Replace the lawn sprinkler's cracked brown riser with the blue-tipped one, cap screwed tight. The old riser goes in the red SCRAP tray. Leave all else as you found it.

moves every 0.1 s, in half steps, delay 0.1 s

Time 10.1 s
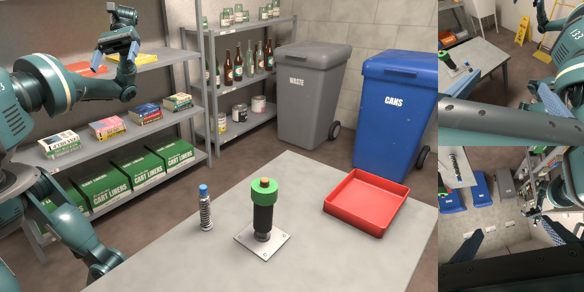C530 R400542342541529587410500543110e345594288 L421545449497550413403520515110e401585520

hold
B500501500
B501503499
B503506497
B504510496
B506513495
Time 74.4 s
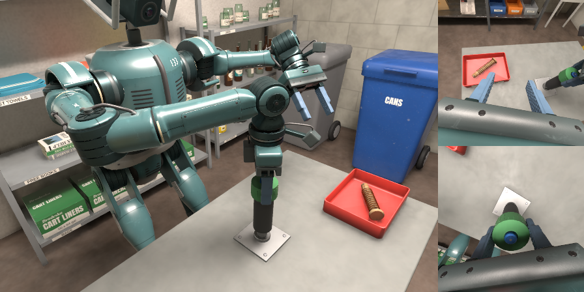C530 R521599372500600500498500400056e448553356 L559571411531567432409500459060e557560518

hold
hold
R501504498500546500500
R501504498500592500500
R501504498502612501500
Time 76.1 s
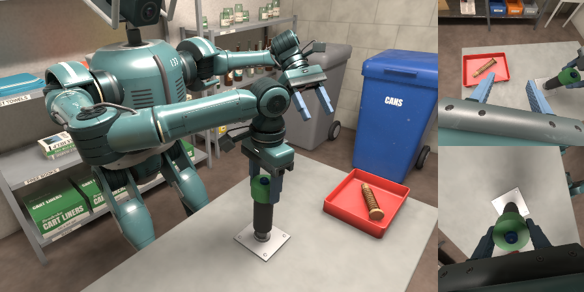C530 R521599372499600500456500590056e448553356 L559571411531567432409500459060e557560518

R501504498501614498500
R501504498500614500500
R501504498498614499500
R501504498498614499500
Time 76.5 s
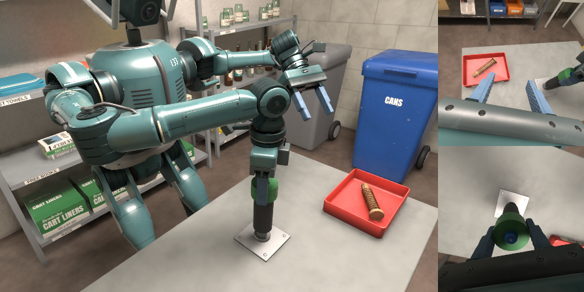C530 R521599372499600500535500593056e448553356 L559571411531567432409500459060e557560518

R501504498500616500500
R501504498500616500500
R501504498500614500500
R501504498500614500500
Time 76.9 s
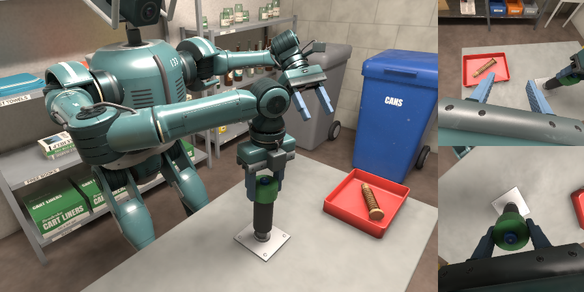C530 R521599372500600500593500537056e448553356 L559571411531567432409500459060e557560518

R501504498500614500500
R501504498500614500500
R501504498500614500500
R501504498500616500500
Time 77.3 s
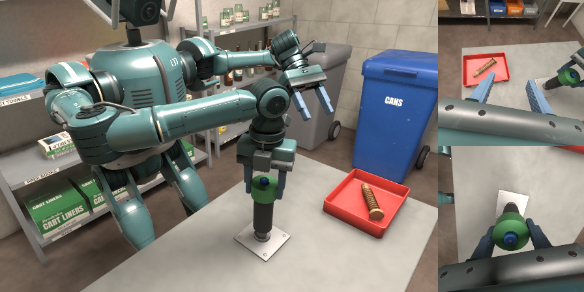C530 R521599372500600500591500458056e448553356 L559571411531567432409500459060e557560518

R501504498500606500500
R501504498500568500500
R501504498500528500500
hold
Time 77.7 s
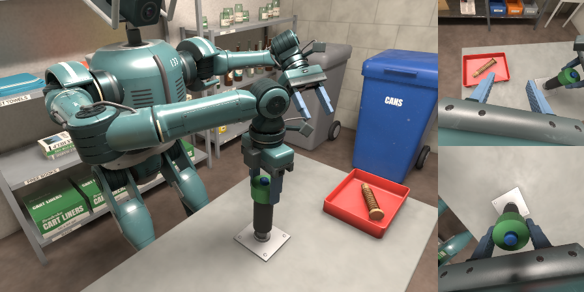C530 R521599372500600500551500414056e448553356 L559571411531567432409500459060e557560518

hold
R501502498500454500512
R501502498500408500500
R501502498500388500500
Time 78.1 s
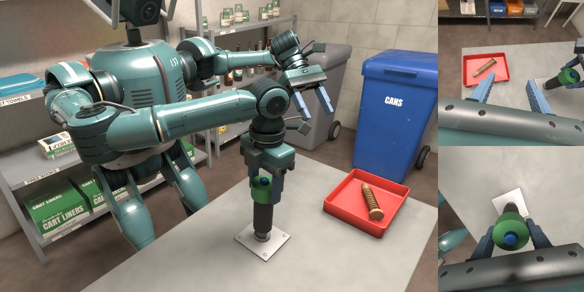C530 R521599372500600500567500426062e448553356 L559571411531567432409500459060e557560518

R500500500500386500500
R499500502500386500500
R500500500500386500500
R500500500498386499500
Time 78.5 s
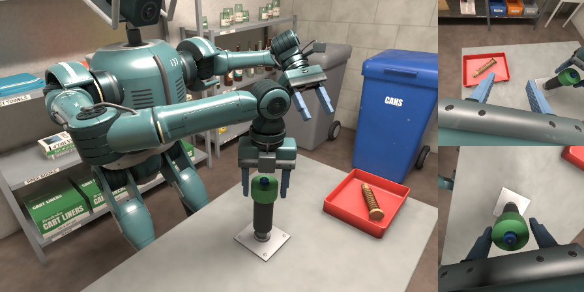C530 R521600372500600500600500500068e448553356 L559571411531567432409500459060e557560518

R500500500498386499500
R500500500500384500500
R500500500500384500500
R500500500500386500500
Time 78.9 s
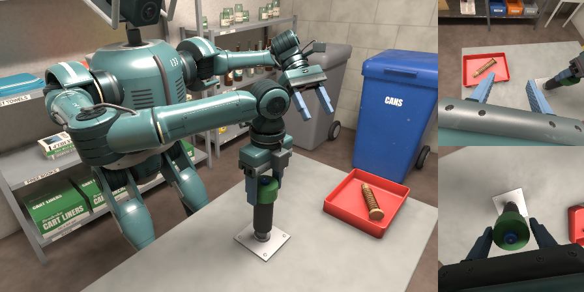C530 R521600372500600500567500574068e448553356 L559571411531567432409500459060e557560518

R500498500500386500500
R500498500500386500500
R500500500500386500500
R500500500500386500500
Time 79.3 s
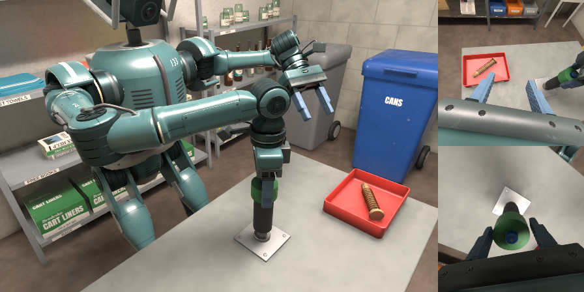C530 R521599372500600500491500600068e448553356 L559571411531567432409500459060e557560518

R500500500498386499500
R500500500498386499500
R500500500500386500500
R500500500500386500500
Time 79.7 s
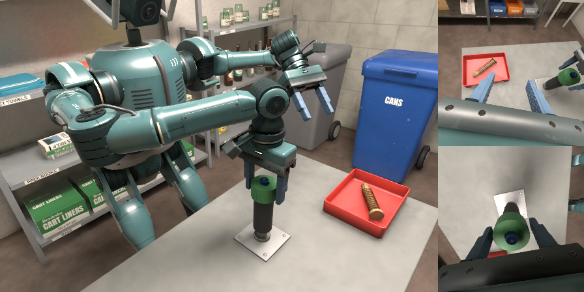C530 R521599372500600500420501560068e448554356 L559571411531567432409500459060e557560518

R500500500500386500500
R500498500500386500500
R500498500500386500500
R500500500500386500500
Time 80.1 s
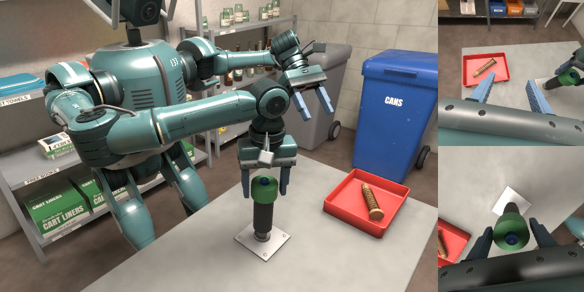C530 R521599372500600500402500481068e448554356 L559571411531567432409500459060e557560518

R500500500500392500500
R500500500500432500500
R500500500500474500500
hold
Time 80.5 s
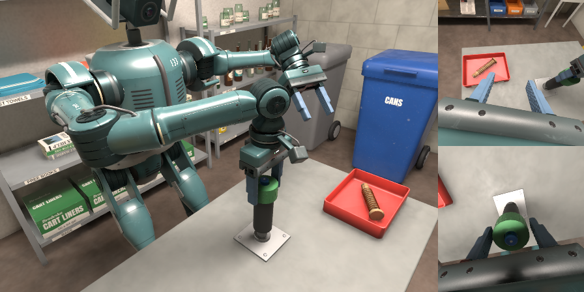C530 R521599372500600501430500428068e448554356 L559571411531567432409500459060e557560518

R500500500500500500460
R500500500500502500460
R500500500500500500460
R500500500500500500460
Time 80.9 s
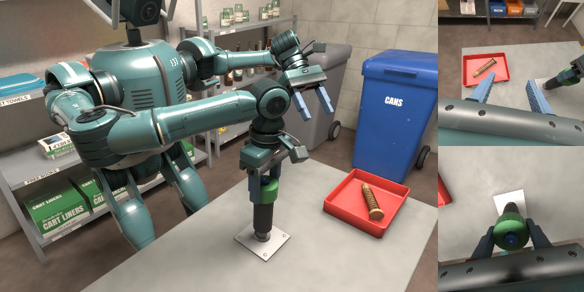C530 R521599372500600501431501428056e448554356 L559571411531567432409500459060e557560518

R500500500500508500490
R500500500500546500490
R500500500500588500490
R500500500500610500500
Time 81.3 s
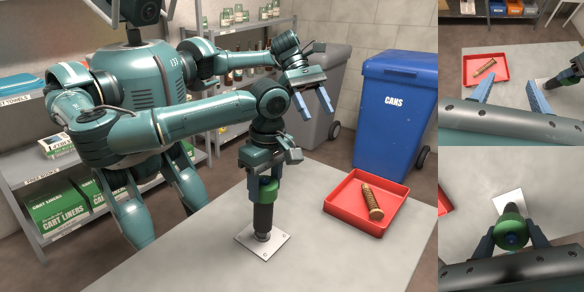C530 R521599372500600501417500445055e448554356 L559571411531567432409500459060e557560518

R500500500500614500500
R500500500500614500500
R500500500500616500500
R500500500500616500500
